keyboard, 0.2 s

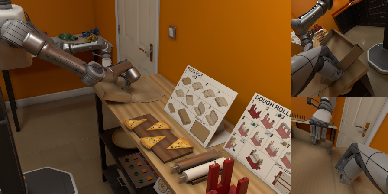R -154 795 1755, -38 90 22, 12 -19 97, 0, tips 22 48 87, 20 48 133, 7 47 80, -11 43 71. L -287 765 1833, -8 99 -7, -31 4 95, 0, tips 17 -40 134, 20 -53 135, 7 -49 69, -11 -47 60. Base. Camera 810, 0 44 90, 100 0 0

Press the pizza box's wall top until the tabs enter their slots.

R> index -1 2 0 L> d11 r15 w5 k2 j4
